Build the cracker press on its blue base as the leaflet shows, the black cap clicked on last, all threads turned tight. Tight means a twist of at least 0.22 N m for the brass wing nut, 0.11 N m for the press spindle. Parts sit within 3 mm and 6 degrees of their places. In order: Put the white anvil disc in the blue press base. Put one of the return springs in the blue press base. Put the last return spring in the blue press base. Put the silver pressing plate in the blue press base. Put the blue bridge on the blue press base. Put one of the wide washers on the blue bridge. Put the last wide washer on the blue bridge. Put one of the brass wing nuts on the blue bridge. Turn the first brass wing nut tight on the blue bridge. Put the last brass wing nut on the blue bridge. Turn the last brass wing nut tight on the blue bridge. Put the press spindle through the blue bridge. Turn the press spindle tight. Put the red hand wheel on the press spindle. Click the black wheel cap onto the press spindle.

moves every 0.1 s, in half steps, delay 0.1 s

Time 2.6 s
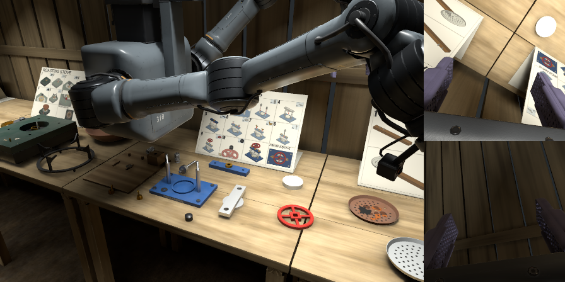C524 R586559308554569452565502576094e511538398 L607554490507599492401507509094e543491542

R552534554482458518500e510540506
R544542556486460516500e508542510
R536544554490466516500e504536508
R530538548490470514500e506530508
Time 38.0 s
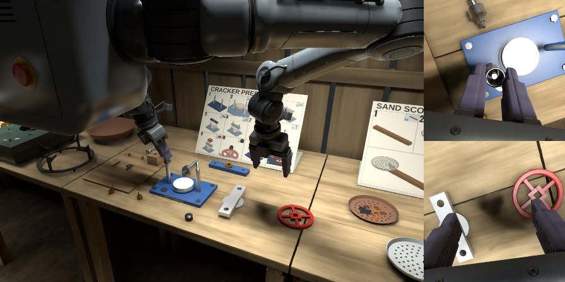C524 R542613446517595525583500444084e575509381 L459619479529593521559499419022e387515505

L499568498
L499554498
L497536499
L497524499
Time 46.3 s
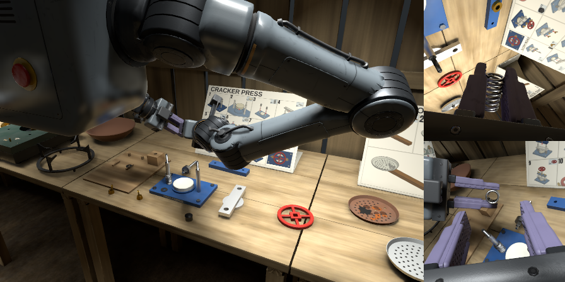C524 R483587464471532590594528521060e569539373 L477597484576562520535435568021e352535496

L507496490497498495500
hold
L500500500
hold
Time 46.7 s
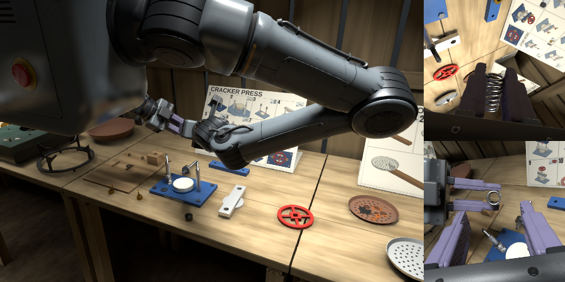C524 R483587464471532590594528521060e569539373 L478596482577560520532436570021e352537496

hold
hold
R496506515501500502484
R489510529504498503500
R487512539
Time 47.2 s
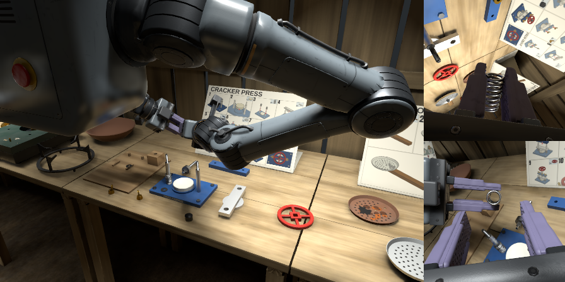C524 R483587465470531590593529521060e569539374 L478596482577560520532436570021e352537496

R488514541503498501500
R487512539e488510541
R488510532e490508536
R493506523e490508522
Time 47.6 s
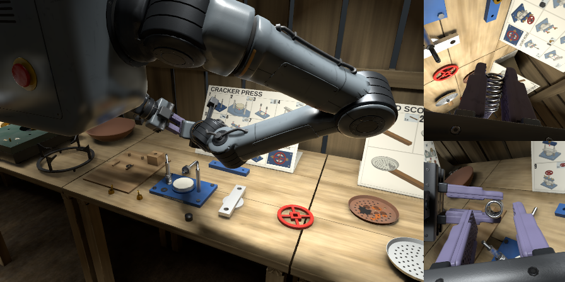C524 R480590474469529590593529523044e566542383 L478596482577560520532436570021e352537496

R495506513e493506514
R497502508
hold
hold
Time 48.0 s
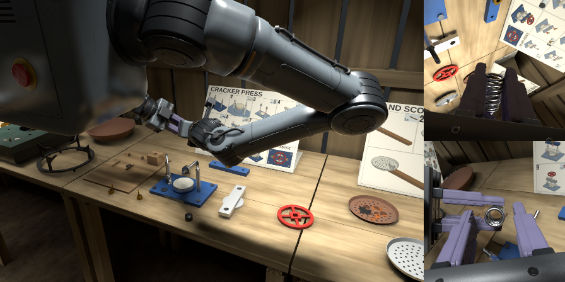C524 R479591477469529590593529523044e565543386 L478596482577560520532436569021e352537496

R501500502500502500460
R501500502500502500460
R499500503500500500460
R501500502500500500460
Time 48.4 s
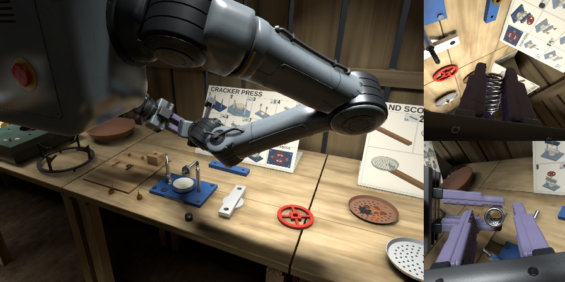C524 R479591477469529590593530522042e565543386 L478596482577560520532435569021e352537496

R501500502502502499472
R498500501
hold
hold
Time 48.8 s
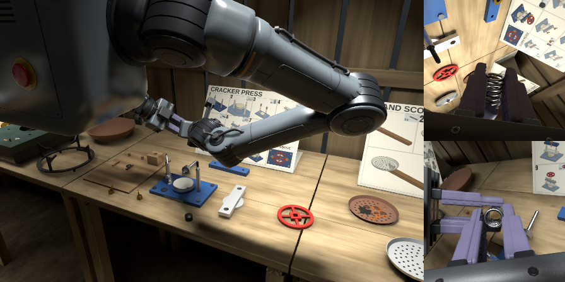C524 R479592477469529591593529522022e565544386 L478596482577560520532435569021e352537496

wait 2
L502500499498500501520
hold
R498500501500498500500
hold
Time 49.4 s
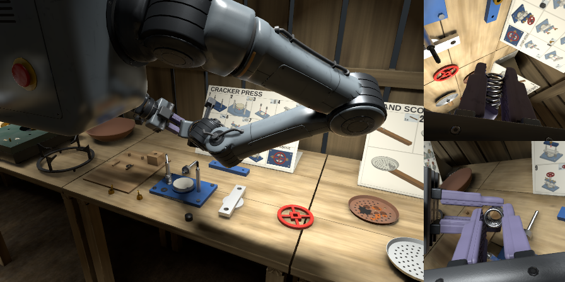C524 R479592477470529591593529522022e565544386 L478596482577561520532436570021e352537496

hold
hold
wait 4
L493494499
L480486496
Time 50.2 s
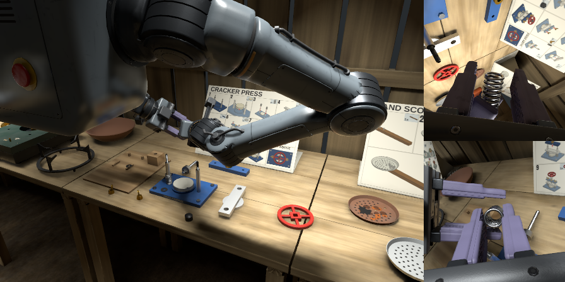C524 R478592477469529591593529523022e565544386 L478596482577561520532436570041e353537496

L468478493
L460470490
L464470493
L475480494
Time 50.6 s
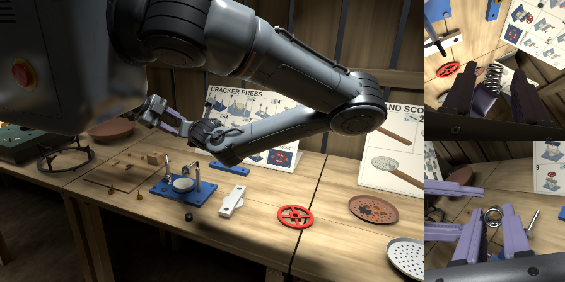C524 R479592477469529591593529523022e565544386 L472591480577561520532436570041e346534494

L489490496
L497498499
hold
hold
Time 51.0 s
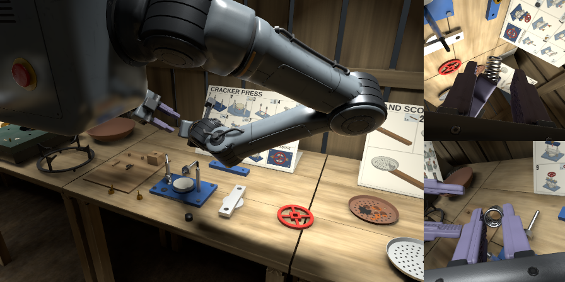C524 R479592477469529591593529523022e565544386 L468589480577561520532436570041e342532493

L500500500
L497498499
R503504496492500497500 L488490497
R506512493481502493500 L475486498503502501500
R507522488466502485500 L450496510513510514500e465464492
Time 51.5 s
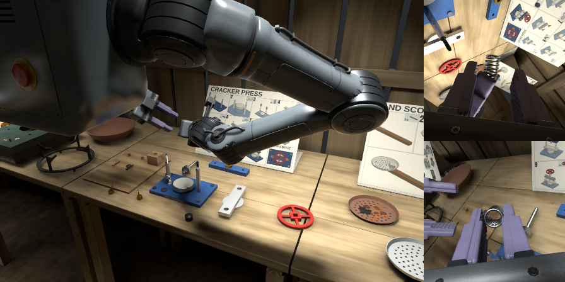C524 R479592477470533589593529521022e565543386 L466587479577561520532436570041e341531493

R508528483455502479500 L428510521523518527500e461452492
R509526482455502479500e514430549 L433518527525520530500
R511524481460500481500e505420568 L446524525522520527500
R514522482463500482500e492416586 L454524528521518526500
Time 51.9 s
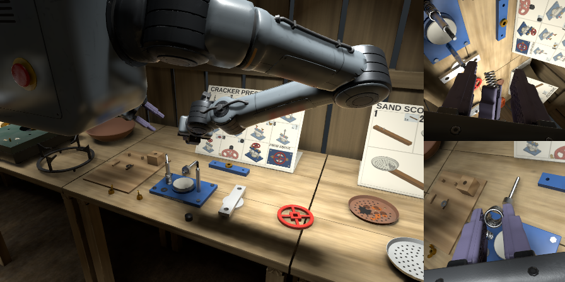C524 R480598473477562575597521512022e568533392 L452590483568570521552434554041e333523491

R513522481461502483500e474420600 L451528527520520528500
R515522480460504481500e459434605 L449528528521522530500
R517522481459504479500e448454597 L446528532521524530500
R516520482462502480500 L439532535521528535500
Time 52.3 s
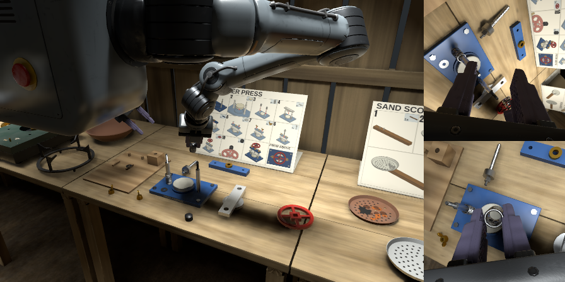C524 R483602469488583555599510507022e564517412 L441595490555580523573440533041e331519490

R512516483466502483500 L428538540524534542500
R507510488477502489500 L425540542523538544500
R504506494486502493500 L423538543519538544500
R502504495 L424538540516538543500
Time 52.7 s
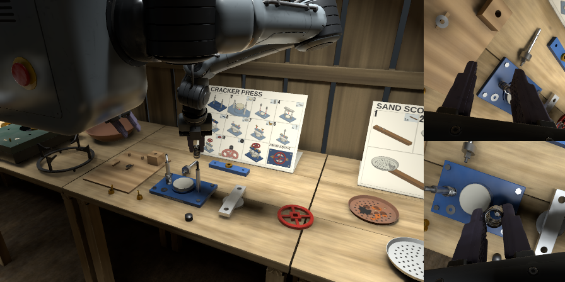C524 R486605466498593537600501504022e555511425 L425604499535590525593464502041e330516490

R499502498497500499500 L426536539513538542500
L440530532510532535500e516490510
L456520525506524528500e512494512
L472512515504514518500e510500507
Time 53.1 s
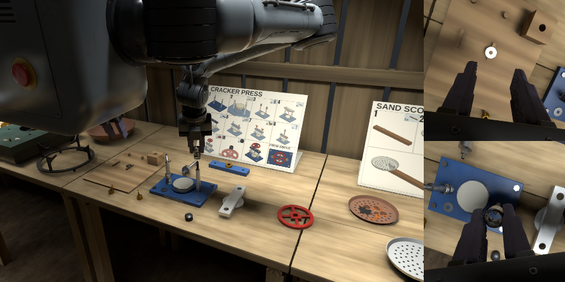C524 R486606466499594535600500504022e553511426 L410611506514595527596493474041e332515492

L485508509502508510500e504498505
L492504506
hold
hold
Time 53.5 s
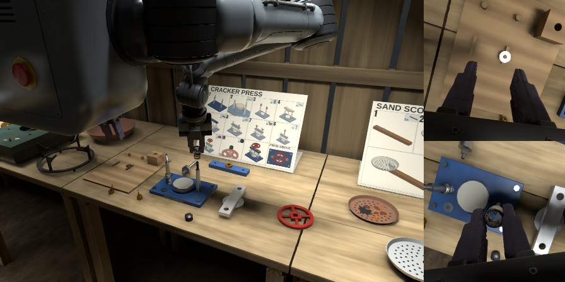C524 R486606466499594535600500504022e553511426 L407612508510596528595500468041e333514492

hold
R500508500
R500518500
R499528498
R499536498
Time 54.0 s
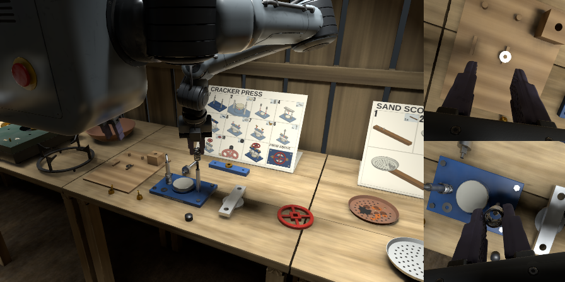C524 R486608466499594535600500504022e553512426 L407612508510596528595499469041e333514492

R500540500
R501540502
R500550500
R499560498e493534499
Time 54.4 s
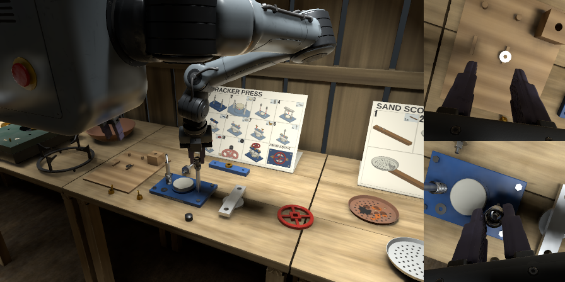C524 R486616466499594535600500504022e553519426 L407612508510596528595499469041e333514492

R499568498
R500568500
R500552500
R500534500
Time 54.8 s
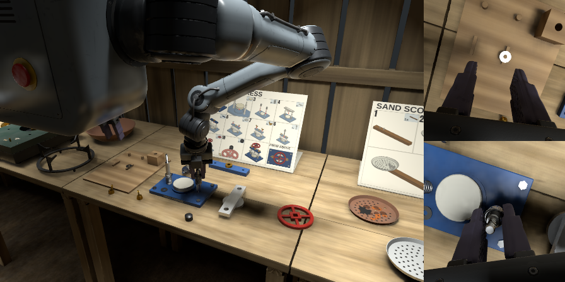C524 R486631466499594535600499504022e551527425 L407612508510596528595500469041e333514492

R502522499
R500514500
R501506502
R500502500
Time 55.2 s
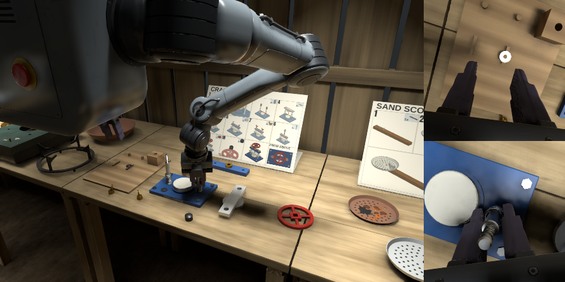C524 R486637466499594535600500504022e550531425 L407612508510596528595499469041e333514492

hold
hold
R500498500500500500514
hold
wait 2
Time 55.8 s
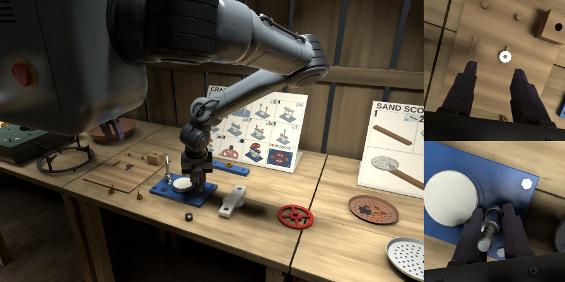C524 R486637466499594535600500504022e550531425 L407612508510596528595499469041e333514492

hold
hold
hold
hold
R500486500500500500530
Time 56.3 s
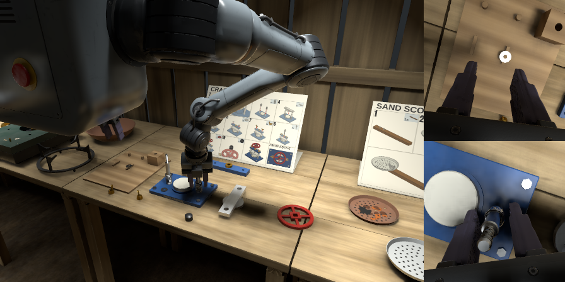C524 R486637466499594535600500504036e550531425 L407612508510596528595499469041e333514492

R500466500
R501436502
R502410499e512440507
R509394496496502502500
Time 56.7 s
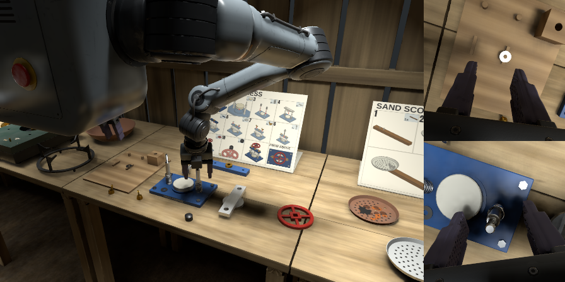C524 R486626466499594535600500504066e552527425 L407612508510596528595499469041e333514492

R524400489490510502500
R556450474478526506500
R587506459467538509500
R597542452463544506500
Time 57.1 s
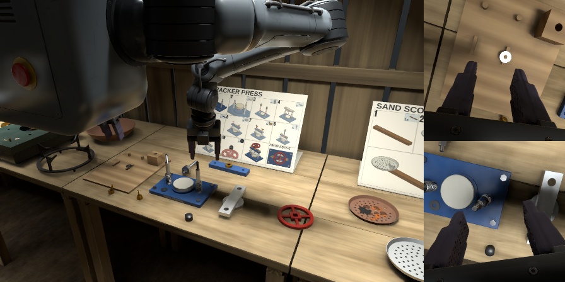C524 R495611462499597524599503490066e557513422 L407612508510596528595499469041e333514492

R592560455467542505500
R566580467475532503500e509528481
R543592478483520501500
R520582491493508499500
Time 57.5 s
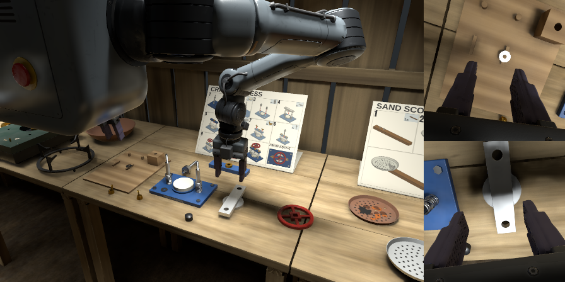C524 R512626453500600502593501463066e563517413 L407612508510596528595499469041e333514492

R507562497497502499500
R501538502
R501520502 L500500500
R500508500
